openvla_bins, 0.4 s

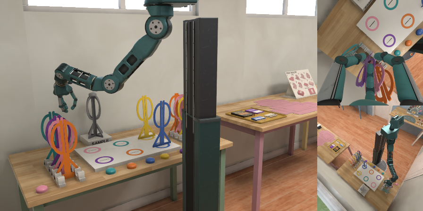R -496 15 1613, 12 87 47, 72 25 -64, 25, tips 0 -21 152, 18 10 152, -19 11 153. Base. Camera 1416, -2 -97 -22

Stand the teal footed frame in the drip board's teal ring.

78 120 135 62 139 192 44 128 128 128 128 128 128 128 128 128 128 128 128
